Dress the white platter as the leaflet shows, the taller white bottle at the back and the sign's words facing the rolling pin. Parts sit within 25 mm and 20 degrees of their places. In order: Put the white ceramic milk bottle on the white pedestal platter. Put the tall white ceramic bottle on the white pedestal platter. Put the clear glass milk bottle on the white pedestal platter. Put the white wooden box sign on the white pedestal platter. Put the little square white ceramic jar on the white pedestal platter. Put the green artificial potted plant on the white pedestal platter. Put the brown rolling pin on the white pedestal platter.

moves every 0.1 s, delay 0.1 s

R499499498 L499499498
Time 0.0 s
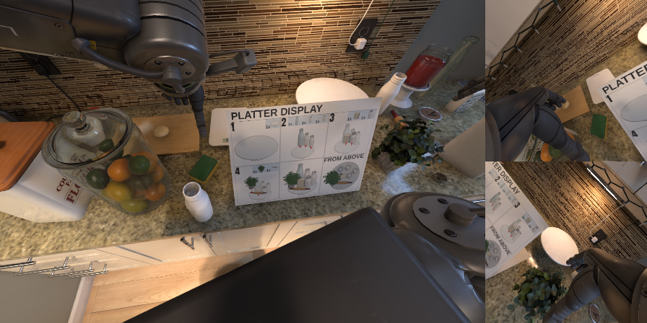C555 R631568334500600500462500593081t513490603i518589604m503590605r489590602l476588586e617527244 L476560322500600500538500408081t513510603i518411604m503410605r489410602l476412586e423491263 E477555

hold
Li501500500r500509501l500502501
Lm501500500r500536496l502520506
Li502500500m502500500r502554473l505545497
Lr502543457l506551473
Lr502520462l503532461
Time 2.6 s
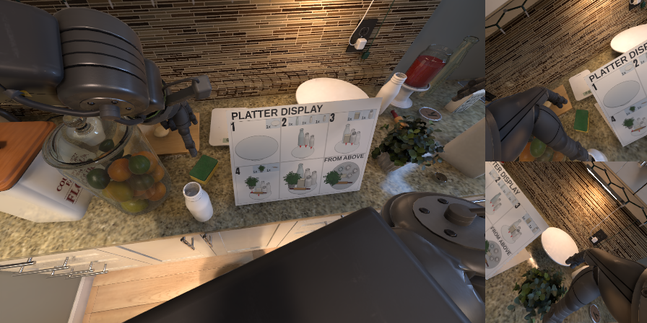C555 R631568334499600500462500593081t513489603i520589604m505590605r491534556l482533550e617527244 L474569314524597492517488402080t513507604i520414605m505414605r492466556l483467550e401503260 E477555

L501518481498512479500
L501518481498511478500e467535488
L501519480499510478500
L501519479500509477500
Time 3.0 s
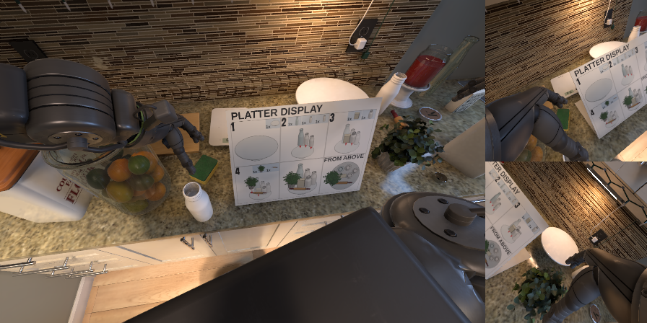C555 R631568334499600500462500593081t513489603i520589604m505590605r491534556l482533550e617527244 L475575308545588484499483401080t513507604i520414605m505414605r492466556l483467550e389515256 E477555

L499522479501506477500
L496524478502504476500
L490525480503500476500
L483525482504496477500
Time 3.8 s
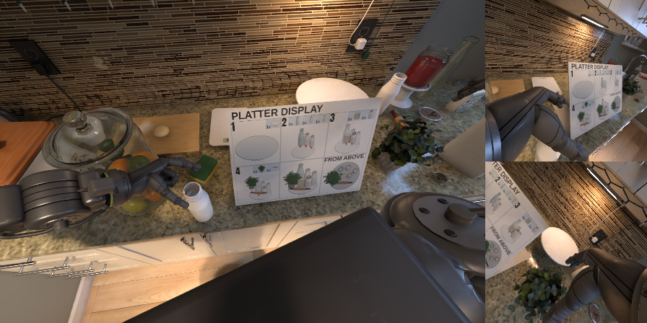C555 R632568334499600500462500593081t513489603i520589604m505590605r491534556l482533550e617527244 L468589298583555492494494400080t513507604i520414605m505414605r492466556l483467550e372549232 E477555

L461517500505485488500
L462516502504487491500
L471516503502491495500
L484515504501495497500
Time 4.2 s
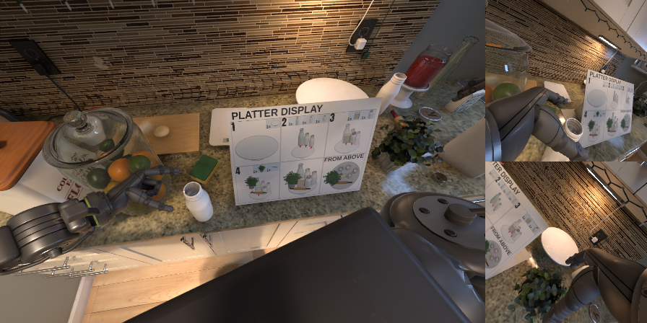C555 R632568334499600500462500593081t513489603i520589604m505590605r491534556l482533550e617527245 L456594300590543509510500400080t513507604i520414605m505414605r492466556l483467550e371557218 E477555

L494512504
hold
hold
R500499499
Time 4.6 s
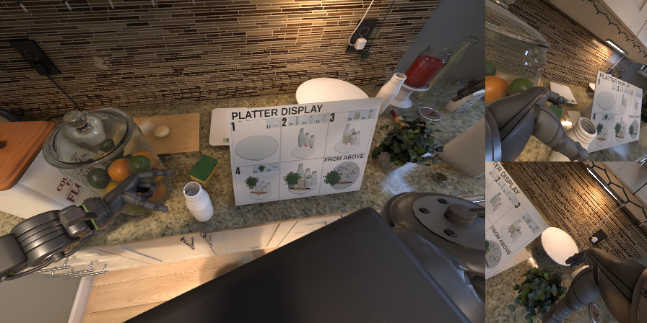C555 R632568334499600500462500593081t513489603i520589604m505590605r491534556l482533550e617527244 L454598301590542511513500401080t513507604i520414605m505414605r492466556l483467550e372560217 E477555

hold
hold
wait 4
L509504499t500495501i500501500m500503500
L517508501t500493501i500503500m500504500
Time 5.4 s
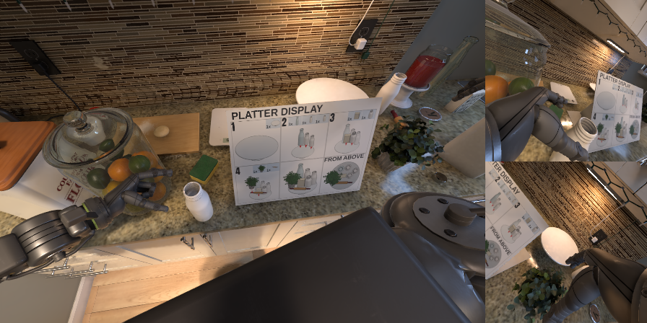C555 R632568334500600500462500593081t513489603i520589604m505590605r491534556l482533550e617527245 L454598301590542512513500401078t513506604i520415606m505415605r492466556l483467550e372561218 E477555

L523511502500500500500t500494500i500503500m500504500
L524511503t500496500i500504500m500504500
L522510502t500497500i500504500m500505500e510535507
L519509502t500496500m500505500e511533505
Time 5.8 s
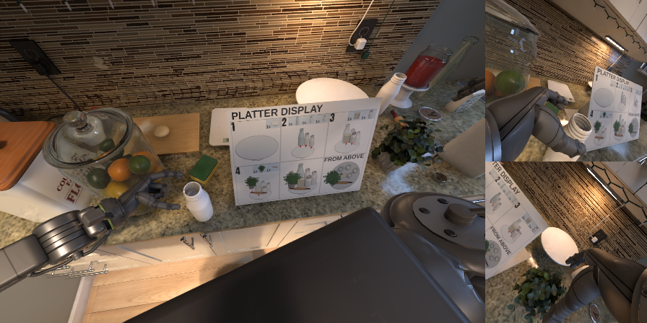C555 R632568334500600500462500593081t513489603i520589604m505590605r491534556l482533550e617527245 L461601302590542511512500401067t513499605i520419606m505420605r492466556l483467550e374572221 E477555

L515507501t500496500i500503500m500505500e510528503
L512505501t500496500i500503500m500505500e509522503
L507503500t500496500i500503500m500505500
Lt500496500i500503500m500505500
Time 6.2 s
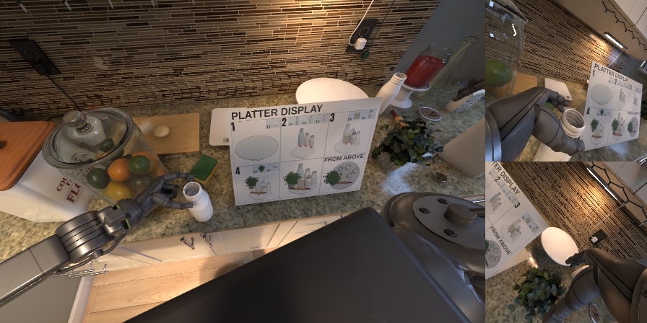C555 R632568334499600500462500593081t513489603i520589604m505590605r491534556l482533550e617527245 L467604303590542511513500401057t513495605i520424606m505426605r492466556l483467550e377579222 E477555

L501501499t500496500i500503500m500505500
L500500499t500496500i500503500m500505500
Li500503500m500505500
Lt500496500i500503500m500505500
